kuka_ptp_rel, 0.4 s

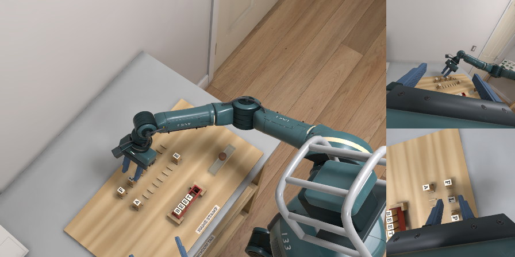R joints 66 21 -60 62 -103 77 -40, 608 -87 84, 12 41 -90, 96 -29 0, 36. L joints 8 24 16 139 -102 67 -13, 412 167 314, 64 -76 -7, -75 -65 10, 110. Torso joints 386. Base. Camera 224 457 1628, 15 -44 -89, -94 -34 1

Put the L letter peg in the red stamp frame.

R: PTP_REL {A1 -0.19, A2 -0.05, A3 -0.01, A4 -0.09, A5 -0.03, A6 -0.31, A7 -0.31}
R: GRIP(32.8)
